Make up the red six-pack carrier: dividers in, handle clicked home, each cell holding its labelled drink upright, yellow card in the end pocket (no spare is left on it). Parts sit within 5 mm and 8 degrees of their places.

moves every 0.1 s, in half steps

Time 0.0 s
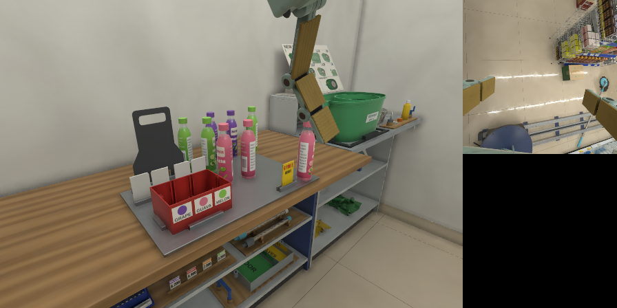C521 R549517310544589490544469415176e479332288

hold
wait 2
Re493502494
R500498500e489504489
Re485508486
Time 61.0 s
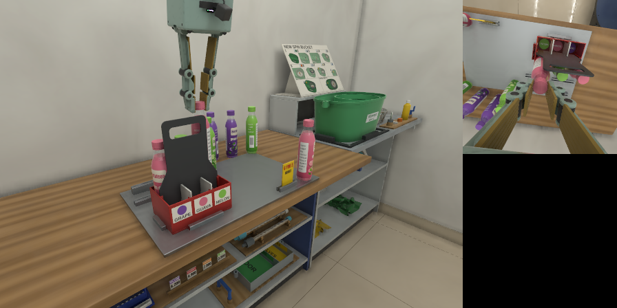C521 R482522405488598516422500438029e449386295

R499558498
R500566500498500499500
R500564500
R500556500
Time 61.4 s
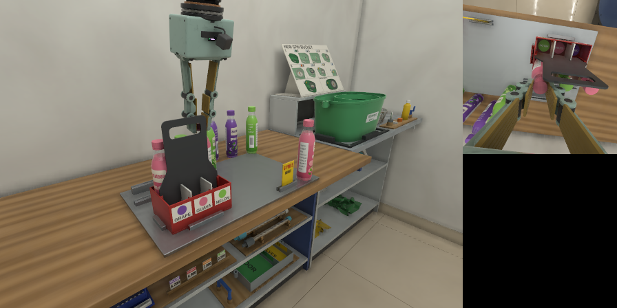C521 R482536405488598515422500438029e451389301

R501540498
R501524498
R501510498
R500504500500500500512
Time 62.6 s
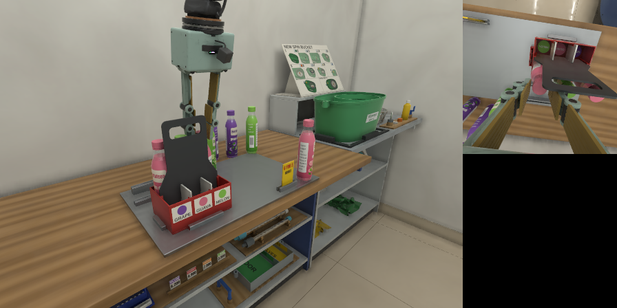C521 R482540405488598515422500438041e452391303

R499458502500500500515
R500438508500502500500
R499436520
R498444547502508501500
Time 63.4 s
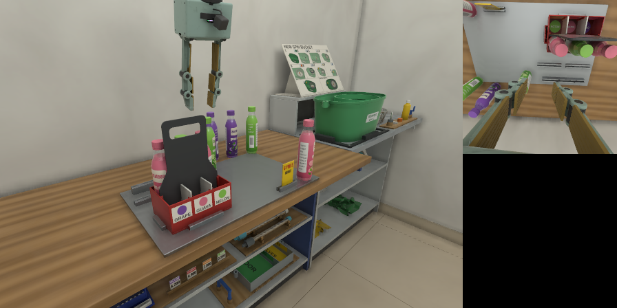C521 R482522425488597519415500447056e451393308

R500498614512518503500
R500502614512518503500
R498504613514518504500
R500508614514518504500
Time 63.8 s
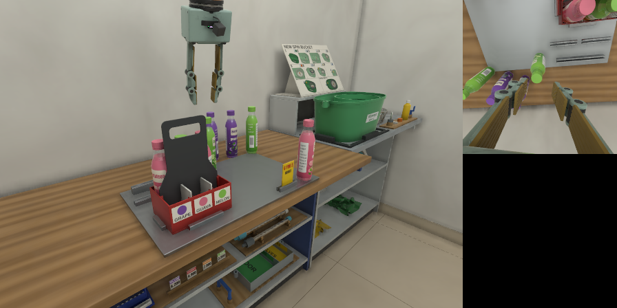C521 R482522450489596526409500459056e453402322

R500510614514518504500
R500514614512518503500
R500520614512518503500
R500526610512518501500
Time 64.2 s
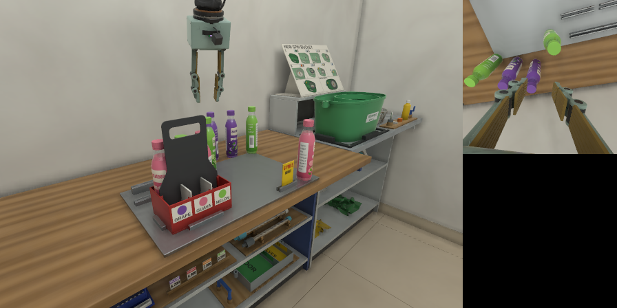C521 R482524470490595530405499469056e454414336

R501532598512516501500
R500536570512512501500
R499536543510508501500
R499522518
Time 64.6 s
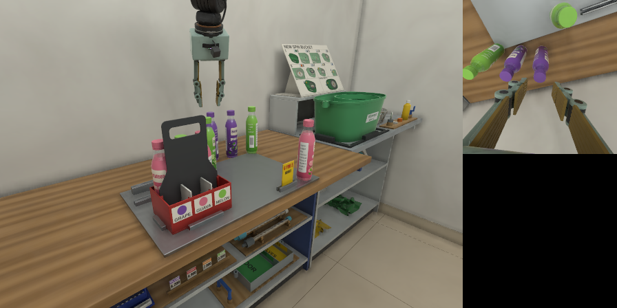C521 R482531486492593536402500478056e455424346

hold
R501502498
hold
R500504500
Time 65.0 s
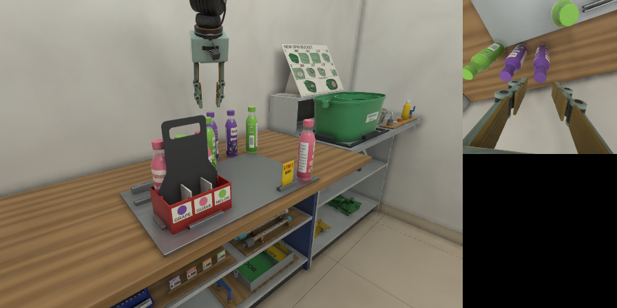C521 R482532486492592537402500478056e455423345

R502516501
R502530499
R502542499
R500544500
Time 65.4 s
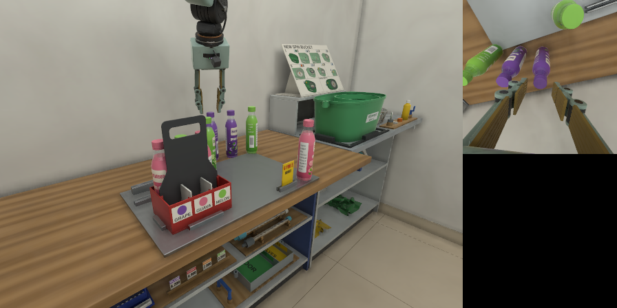C521 R482537486492593537402500478056e455424346

R500538500
R500532500
R500516500
hold
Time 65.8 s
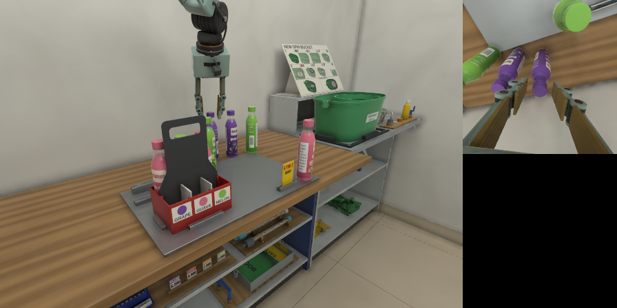C521 R482544486492592537402500478056e456426348

hold
R500500500500500500470
hold
hold
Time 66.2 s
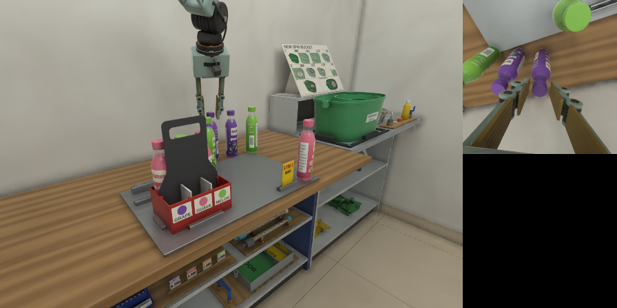C521 R482544486492592537402500478039e456426348

hold
hold
R500500500500500500494
R500496500
R501478498
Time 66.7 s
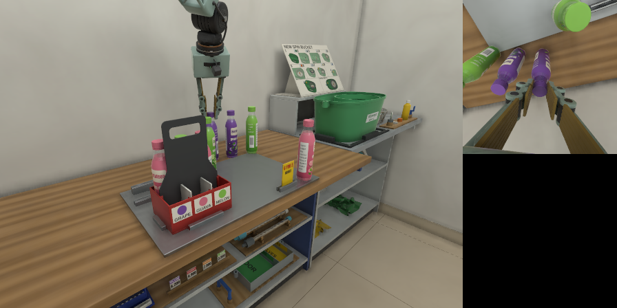C521 R482544486492592537402500478029e456426348

R503458495
R516442477500498500500
R532438457500496500500
R545444431499494502500
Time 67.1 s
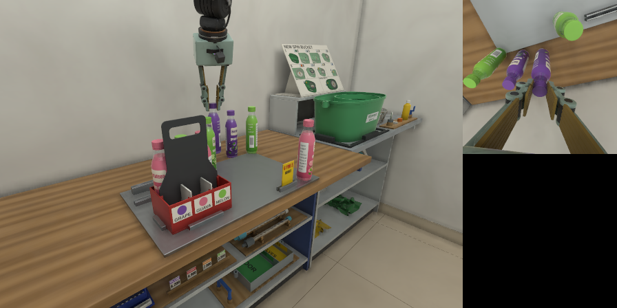C521 R486533480491592537403501476029e457421343

R553452417499492502500
R554462407498490501500
R551464402498490499500
R544466400498490499500
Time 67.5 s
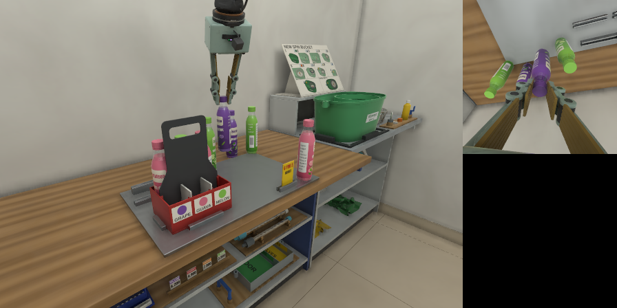C521 R497525461489592538405501470029e461410329

R538470398496490499500
R532472395494488498500
R525472393496488501500
R519472391496490501500
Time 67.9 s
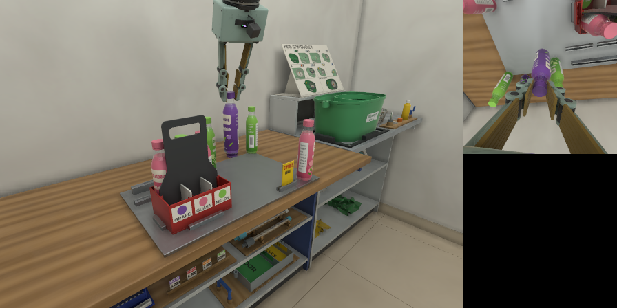C521 R503520442486592537407501464029e463399313

R515474390496490501500
R509474391496488499500
R507476388496488499500
R499478388496488501500
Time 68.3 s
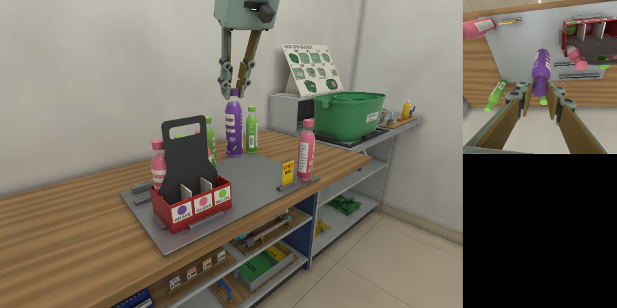C521 R505515420484592537410502457029e461390297

R493480388494488500500
R482484390494488500500
R469484392496488501500
R452488400496486501500
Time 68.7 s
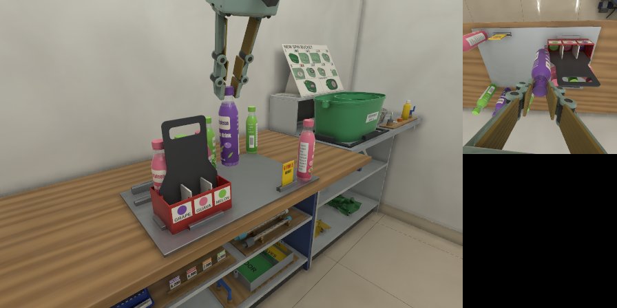C521 R501512395481592535414502450029e456382281

R435492410496486501500
R419498422494486500500
R409502432494486500500
R405506445495488503500
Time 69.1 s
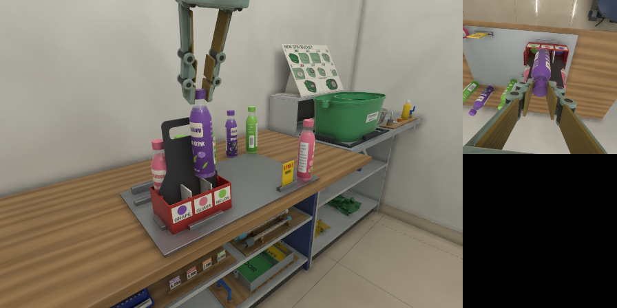C521 R484512379479592532418502442029e446376268

R409510455497488503500
R429516471497490503500
R451520483
R477516494
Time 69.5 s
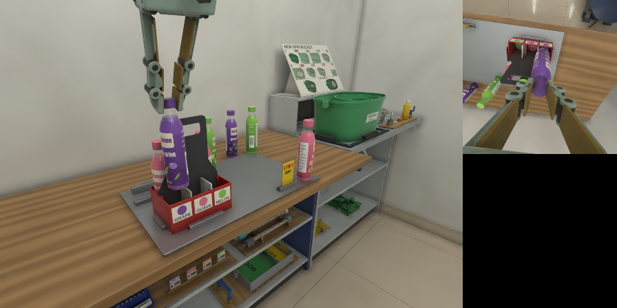C521 R471515373477593530421501438029e439374262

hold
hold
hold
R495514503
